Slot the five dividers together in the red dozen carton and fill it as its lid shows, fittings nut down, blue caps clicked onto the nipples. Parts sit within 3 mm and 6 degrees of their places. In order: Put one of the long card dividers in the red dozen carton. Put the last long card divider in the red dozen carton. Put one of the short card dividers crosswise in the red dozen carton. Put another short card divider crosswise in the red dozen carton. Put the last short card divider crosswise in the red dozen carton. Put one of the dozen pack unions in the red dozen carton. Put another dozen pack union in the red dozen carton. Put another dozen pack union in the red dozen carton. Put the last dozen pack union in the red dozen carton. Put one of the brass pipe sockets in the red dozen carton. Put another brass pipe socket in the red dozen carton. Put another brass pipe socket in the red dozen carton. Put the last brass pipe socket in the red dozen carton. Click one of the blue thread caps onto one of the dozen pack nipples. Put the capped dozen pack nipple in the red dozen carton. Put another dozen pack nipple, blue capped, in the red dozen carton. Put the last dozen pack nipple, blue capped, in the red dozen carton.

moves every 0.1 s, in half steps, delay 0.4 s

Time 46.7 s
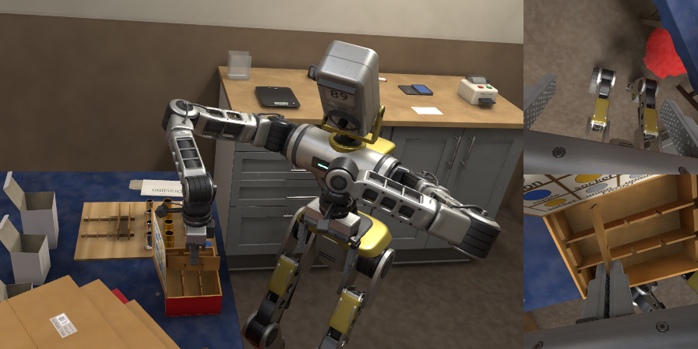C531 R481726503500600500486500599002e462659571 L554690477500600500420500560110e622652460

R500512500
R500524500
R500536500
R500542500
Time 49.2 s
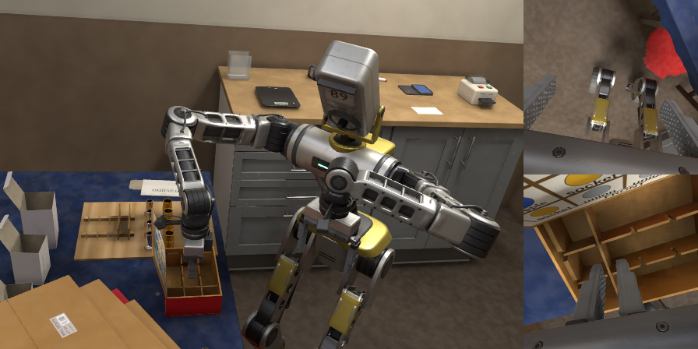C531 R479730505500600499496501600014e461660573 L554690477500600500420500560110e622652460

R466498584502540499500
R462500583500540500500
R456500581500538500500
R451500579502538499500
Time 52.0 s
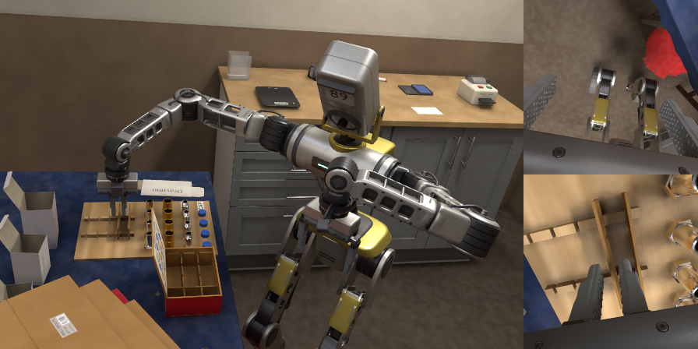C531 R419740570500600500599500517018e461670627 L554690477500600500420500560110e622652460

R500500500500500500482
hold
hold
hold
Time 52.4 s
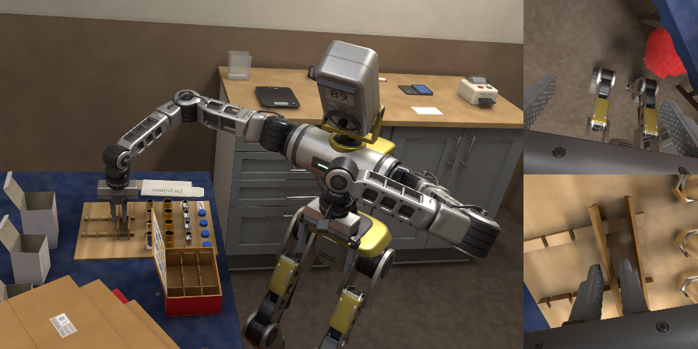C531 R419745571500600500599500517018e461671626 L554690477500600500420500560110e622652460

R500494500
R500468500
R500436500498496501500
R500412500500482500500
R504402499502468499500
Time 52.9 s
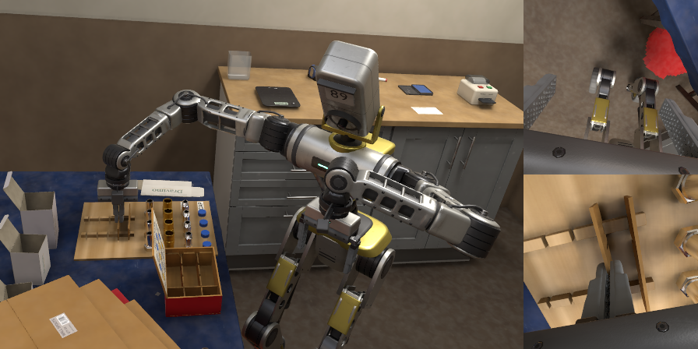C531 R419745571500600500599500517002e461671626 L554690477500600500420500560110e622652460

R520402497499462498500
R542412494499462498500
R567436491500462500500
R586462487502462499500
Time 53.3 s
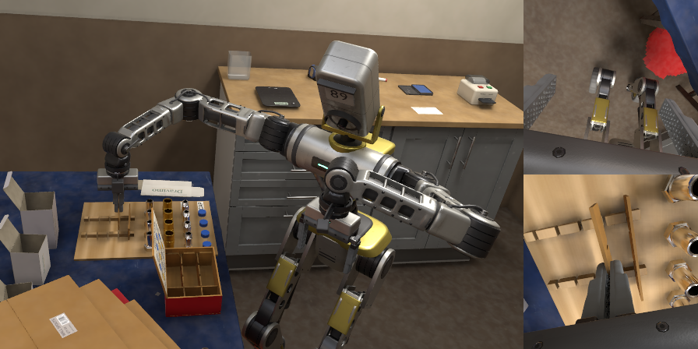C531 R419730571500600500597500526002e462669629 L554690477500600500420500560110e622652460

R598482483502460499500
R601494479500460500500
R598500466499462498500e501490496
R592502453501462497500e489476476
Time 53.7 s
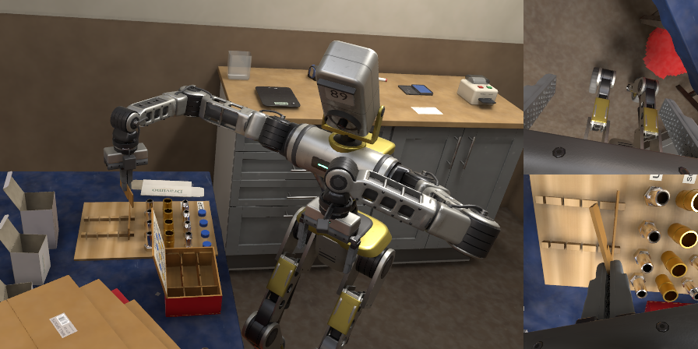C531 R430713569499600500585501553002e464669633 L554690477500600500420500560110e622652460

R582502437499460498500e482468455
R573502425499460498500e478462438
R564500416499462498500
R554502411499462498500
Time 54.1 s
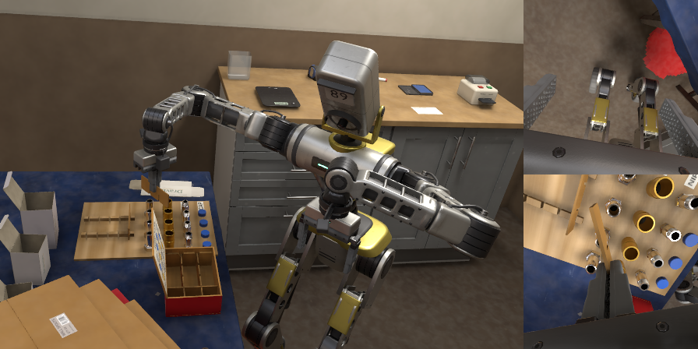C531 R449711564499600500568501573002e464669633 L554690477500600500420500560110e622652460

R543502406499462498500
R540504403500460500500
R538510404498460501500e501474400
R535522407497462499500
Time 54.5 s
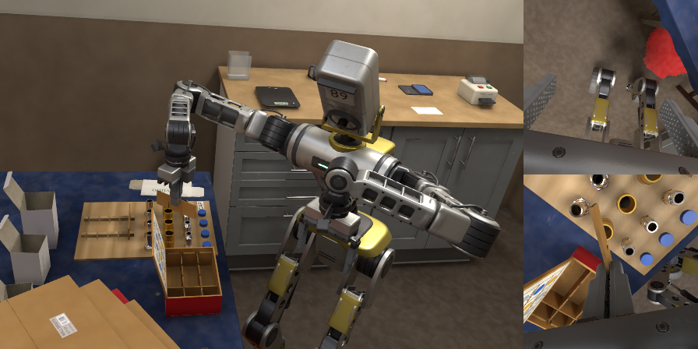C531 R466711546500600500541500591002e459659615 L554690477500600500420500560110e622652460

R530542417500462500500
R525560432500462500500
R515566459498468501500
R505562483498478501500
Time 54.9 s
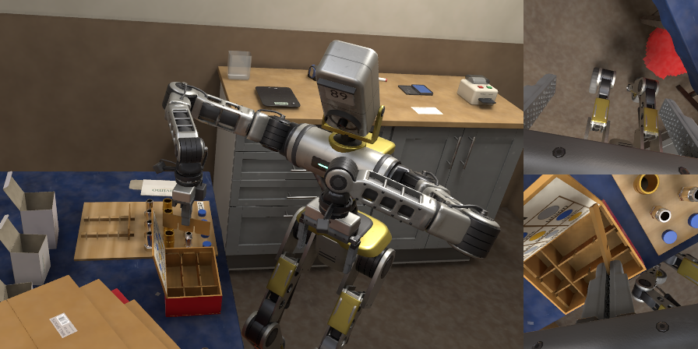C531 R473712528500600501515499599002e458654598 L554690477500600500420500560110e622652460

R499538498498488501500
hold
R500500500
hold
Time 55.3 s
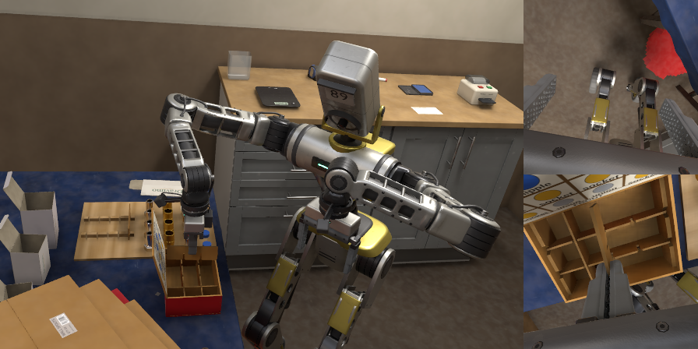C531 R479725513500600501486499599002e459659580 L554690477500600500420500560110e622652460

R500502500
R498512501
R498524501
R500532500
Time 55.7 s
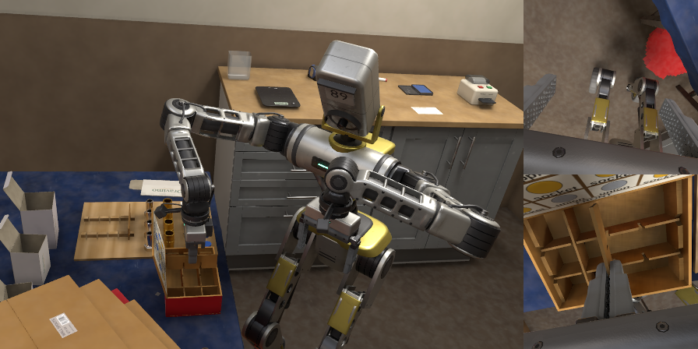C531 R479729512500600500483500598002e459659580 L554690477500600500420500560110e622652460

R500540500
R500548500e499518492
R501554502e502516487
R500546500
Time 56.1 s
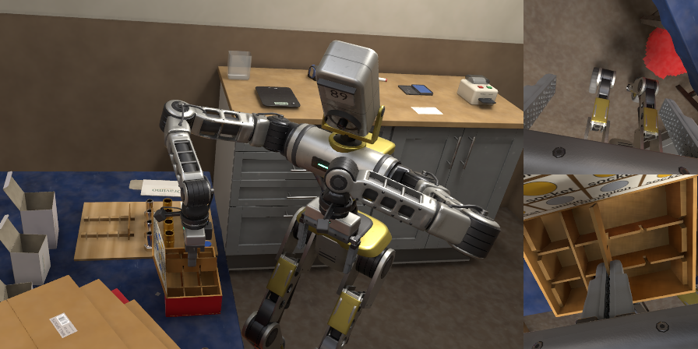C531 R479732513500600500483500599002e459661580 L554690477500600500420500560110e622652460

R500534500
R500516500
hold
hold
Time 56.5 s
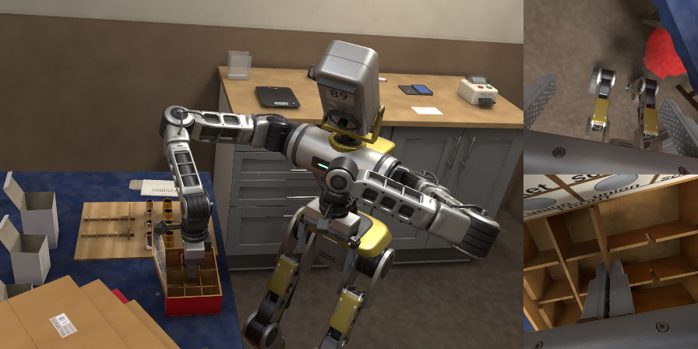C531 R479744513500600500483500599002e458665578 L554690477500600500420500560110e622652460

R500502500500500500512
hold
hold
hold
R500482500
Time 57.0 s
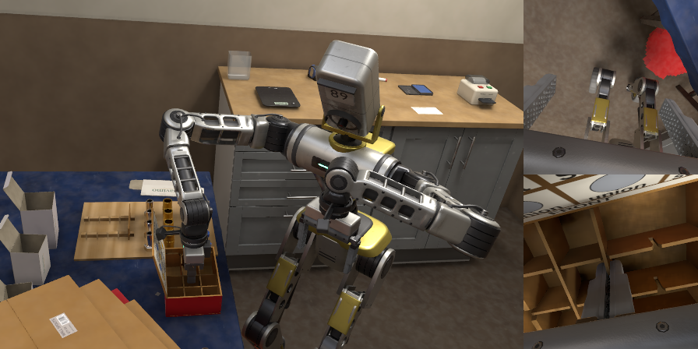C531 R479746513500600500483500599002e458666577 L554690477500600500420500560110e622652460

R500452500500502500500
R498434507500510500500
R492434520500526500500
R485450537502536499500
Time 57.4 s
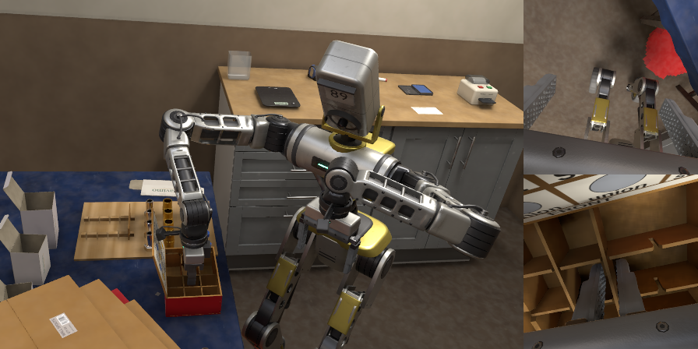C531 R479746513500600500483500599014e458666578 L554690477500600500420500560110e622652460

R481472553502538499500
R476488564500538500510
R473496567500540500500
R472500565500540500500
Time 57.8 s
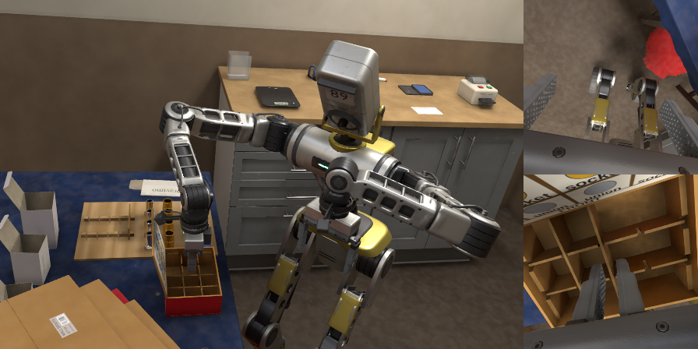C531 R478734515500600500492500600014e458661582 L554690477500600500420500560110e622652460

R469502562500538500500e501504570
R464502561500538500500
R462500560500540500500
R459500559502538499500
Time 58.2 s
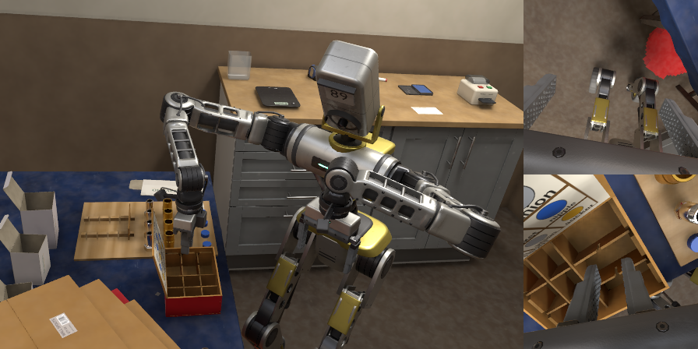C531 R473730528500600500522500598024e456661596 L554690477500600500420500560110e622652460

R455502554502538499500
R452502551500538500500
R449502548500538500500
R444502545502540499500
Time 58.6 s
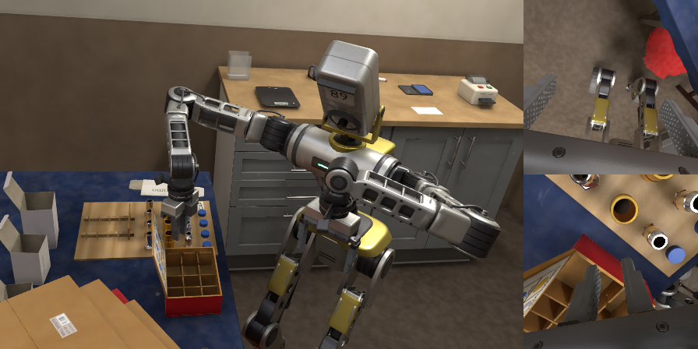C531 R465730543500600499553501585024e458664616 L554690477500600500420500560110e622652460

R440502540503540501500
R439502536501538502500
R437502533500538500500
R435502527500538500500
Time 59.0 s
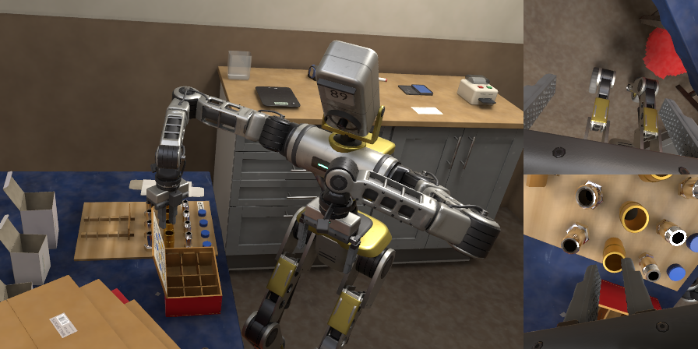C531 R456730553500600499572500569024e460667624 L554690477500600500420500560110e622652460

R434504523501538502500
R438504517501534502500
R447502512500528500500
R464500506500518500500
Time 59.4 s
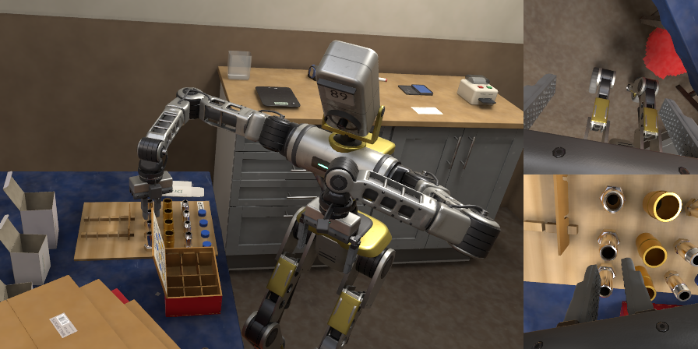C531 R441731562501600500591499541024e463670630 L554690477500600500420500560110e622652460

R484500503
hold
R500500500
hold
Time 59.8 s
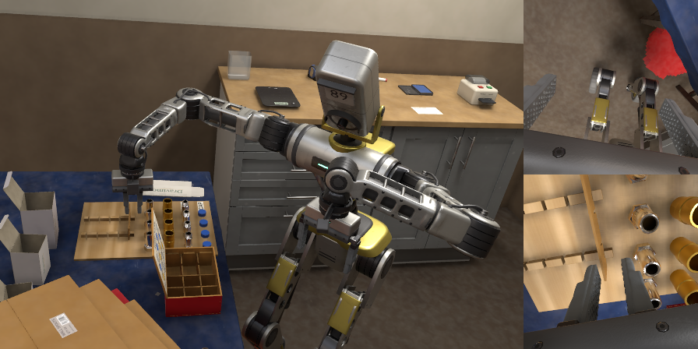C531 R429731565501600500598499520024e462670629 L554690477500600500420500560110e622652460

R498512511500500500494
R493534534
R492552539
R495560523
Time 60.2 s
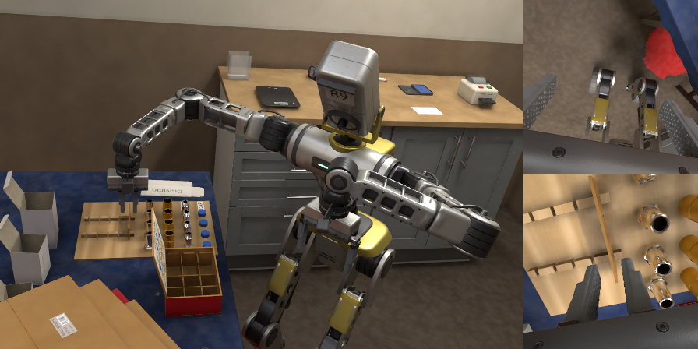C531 R427731566500600500598500517024e462670629 L554690477500600500420500560110e622652460

R498548507
R500524500
R500508500
hold
